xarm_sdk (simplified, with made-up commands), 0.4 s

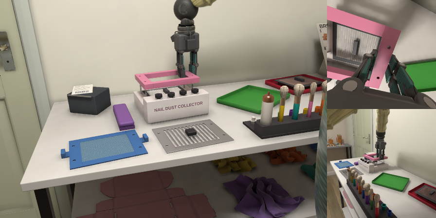R 799 -78 124, -1 0 -100, -22 -97 1, 31. Base. Camera -53 512 387, 81 -46 -37, -50 -86 -4
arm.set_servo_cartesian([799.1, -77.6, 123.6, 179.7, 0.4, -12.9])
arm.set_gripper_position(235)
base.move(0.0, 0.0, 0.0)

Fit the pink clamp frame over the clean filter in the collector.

arm.set_servo_cartesian([799.3, -77.9, 117.3, 180.0, 0.1, -12.8])
arm.set_gripper_position(172)
base.move(0.1, 0.0, 0.0)
